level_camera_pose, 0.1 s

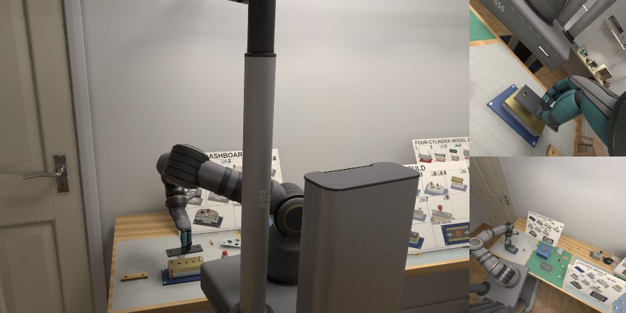R -137 560 992, 0 100 0, 30 0 -95, 20, tips 12 23 104, 18 54 104, 3 57 105. Base. Camera 1472, 0 27 96, 100 -1 0
R466640498500600500530500405020t500500500i500500500m500500500 B500500500

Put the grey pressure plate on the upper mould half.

R467643497500600500525500403006t503519493i499488496m500493498
